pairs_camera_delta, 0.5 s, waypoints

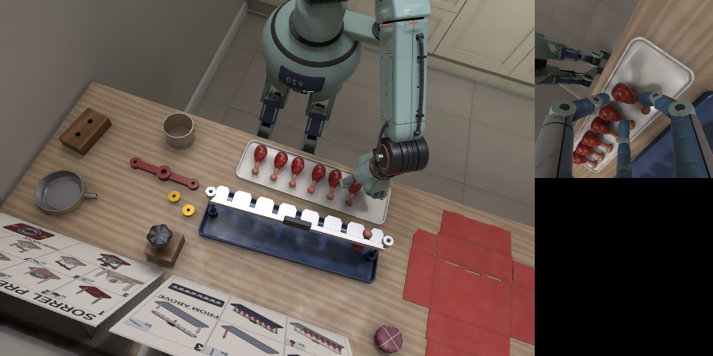R 235 9 964, -7 22 97, -30 93 -23, 47, tips 0 -31 146, 28 16 147, -27 16 146. Base. Camera 910, 9 -45 -89

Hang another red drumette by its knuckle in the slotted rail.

position x=+2 y=-13 z=+7 rotation rx=+9.6 ry=+0.1 rz=+2.1 grip=+1 thumb thumb_x=+0 thumb_y=+0 thumb_z=-1 index index_x=+0 index_y=+0 index_z=+0 middle middle_x=+0 middle_y=+0 middle_z=-1 | base forward=+0 left=+0 turn_left=+0.0
